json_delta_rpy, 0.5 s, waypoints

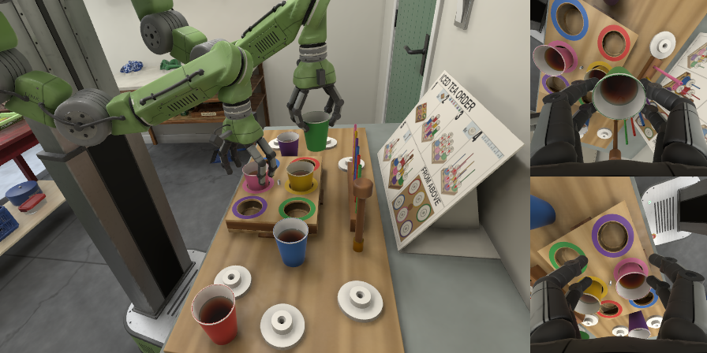R 417 -15 141, 0 1 -100, -97 25 0, 86, tips 19 -51 147, 18 51 146, -18 52 146, -18 -51 146. L 553 120 219, 1 1 -100, 82 58 1, 54, tips 19 35 146, 18 -34 146, -18 -32 146, -18 33 146. Base. Camera 718 -547 524, -37 75 -55, 92 36 -12

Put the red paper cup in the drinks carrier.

{"right": {"position": {"x": 40.3, "y": -173.3, "z": 2.3}, "rotation": {"roll": -0.3, "pitch": 0.1, "yaw": 0.0}, "thumb": {"thumb_x": 0.0, "thumb_y": -0.2, "thumb_z": 0.0}, "index": {"index_x": 0.0, "index_y": 0.3, "index_z": 0.0}, "middle": {"middle_x": 0.0, "middle_y": 0.2, "middle_z": 0.1}, "ring": {"ring_x": 0.0, "ring_y": -0.4, "ring_z": 0.0}}, "left": {"position": {"x": -12.1, "y": -137.7, "z": -24.7}, "rotation": {"roll": -0.3, "pitch": 0.2, "yaw": -0.1}, "grip": 0.31, "thumb": {"thumb_x": -0.3, "thumb_y": -10.6, "thumb_z": -1.9}, "index": {"index_x": 0.0, "index_y": 15.2, "index_z": -2.9}, "middle": {"middle_x": 0.0, "middle_y": 13.4, "middle_z": -2.5}, "ring": {"ring_x": 0.0, "ring_y": -15.5, "ring_z": -2.9}}, "base": {"forward": 0.1, "left": -0.2, "turn_left": 0.0}}
